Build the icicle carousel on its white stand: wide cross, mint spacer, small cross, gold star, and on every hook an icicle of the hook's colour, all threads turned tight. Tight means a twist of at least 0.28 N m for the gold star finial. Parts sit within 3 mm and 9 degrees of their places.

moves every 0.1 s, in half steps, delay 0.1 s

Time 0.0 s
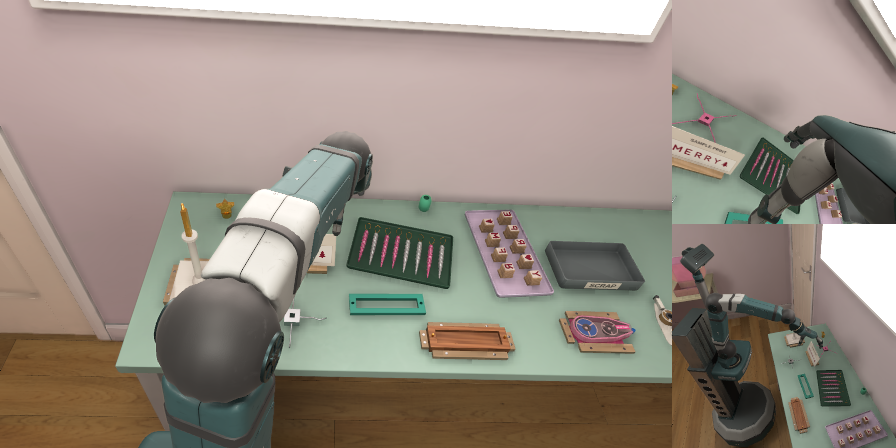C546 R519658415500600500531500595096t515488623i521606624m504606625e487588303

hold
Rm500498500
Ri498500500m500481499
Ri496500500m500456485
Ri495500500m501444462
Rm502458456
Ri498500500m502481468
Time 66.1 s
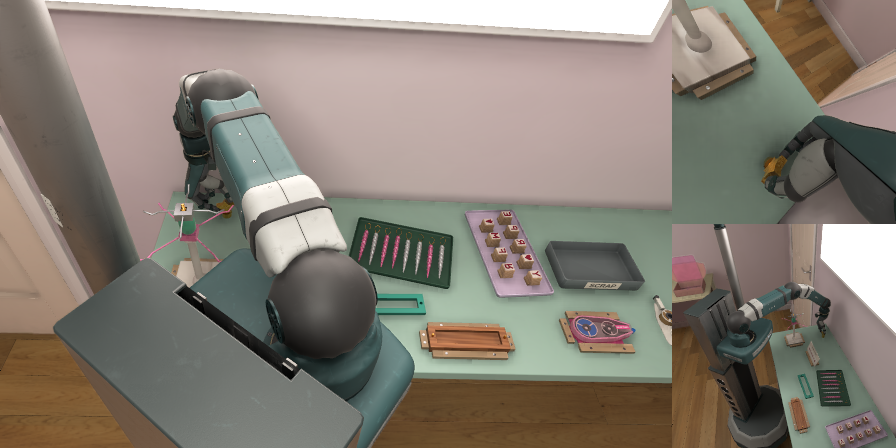C546 R446706465559580512422560483016t516525624i515569625m506543567e470595402

R495430491500492500500t500513497m500500497
R489420485502482500500
R486420477504472502500
R483426472504466502500m500501499
R483432470502462500500
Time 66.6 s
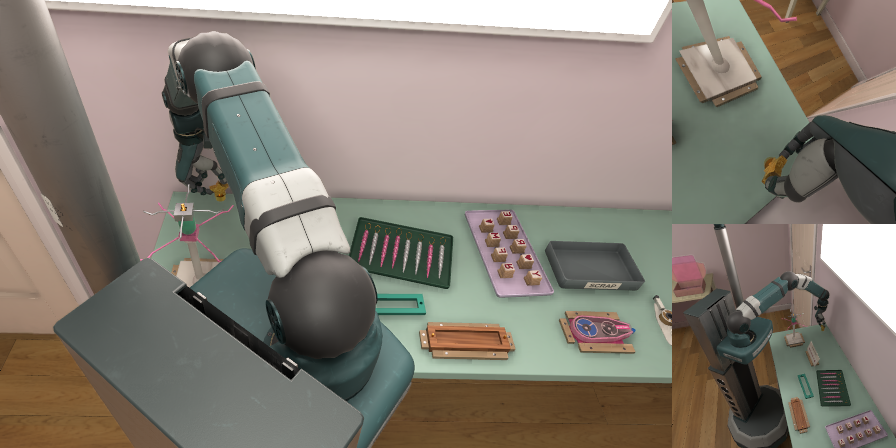C546 R444687461555580524425560472016t515525624i515569625m506543564e470575396

R483438470502462500500
R485444470502464500500
R487446469502462500500
R489446467502462500500
R491446467502464500500
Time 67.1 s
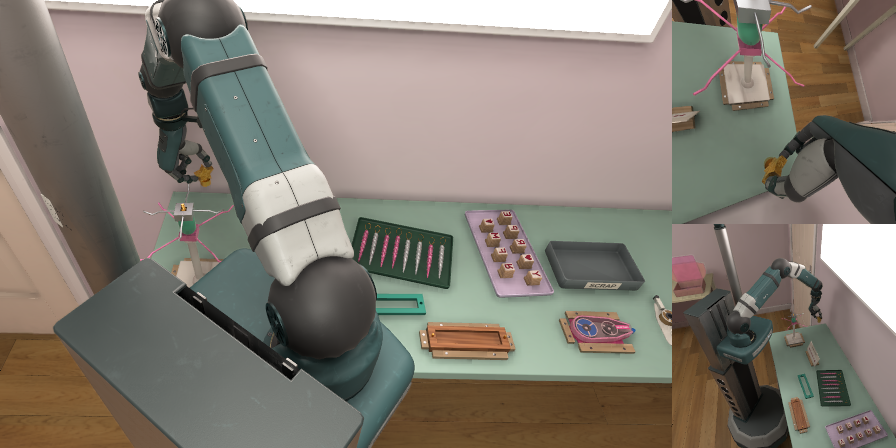C546 R439671454542579544440561449016t515525624i515569625m506544563e470559386

R493448467500464498500
R495448465500462498500
R497450464500462498500
R500450462500464498500
R502452460500464498500
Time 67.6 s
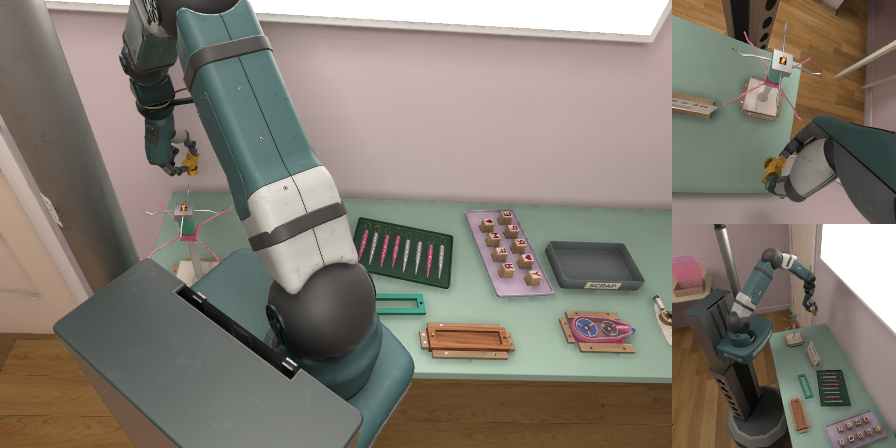C546 R437657445525578557462562432016t515525624i515569625m506544563e474547375

R504454458498462498500
R506458458498462496500
R508460457498464498500
R510462455498464498500
R512464453498464498500
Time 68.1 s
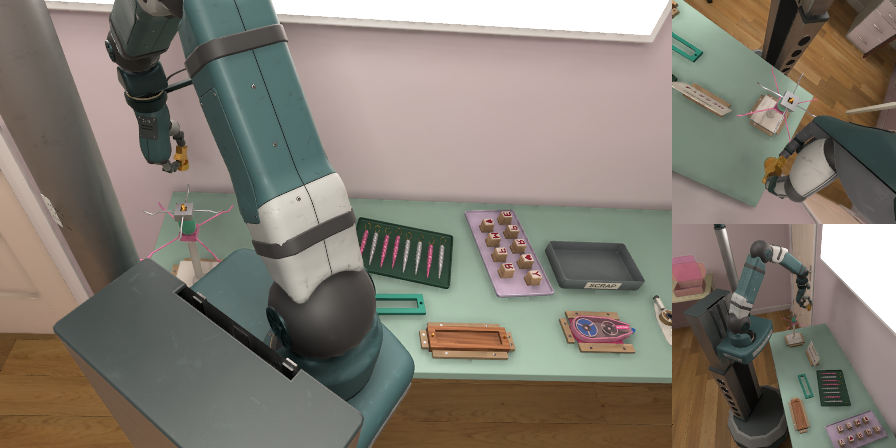C546 R437645433505578562489563423016t515525624i515569625m506544563e479536363

R515468451498462498500
R517472449498462498500
R517474449498464498500
R519476448496464498500
R521482448496462498500
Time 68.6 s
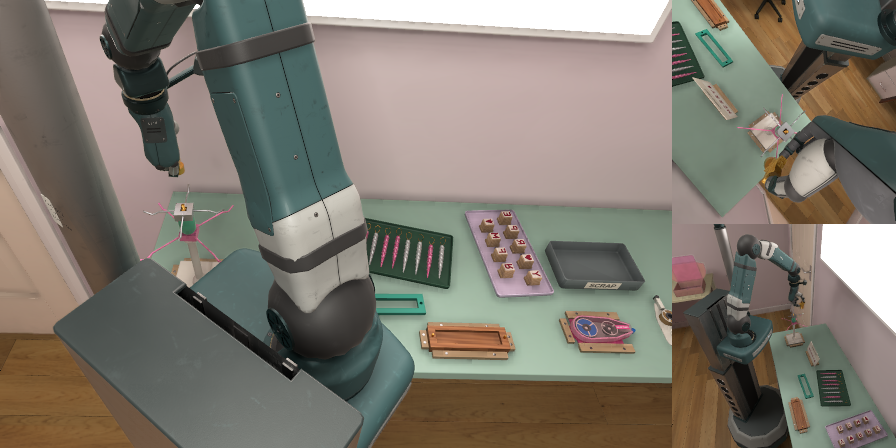C546 R441637420484579560518562424016t515525624i515569625m506544563e488529351

R519492450498464498500
R516502453498468498500
R513514467498476498500
R508528483498488498500
R503528494
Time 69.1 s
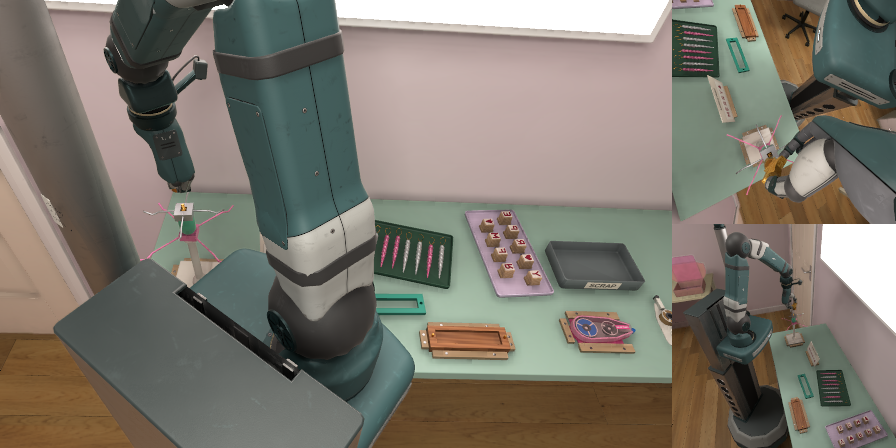C546 R445637408470580552540560431016t515525624i515569625m506544563e492526345

hold
R500502500500500500500
hold
hold
hold
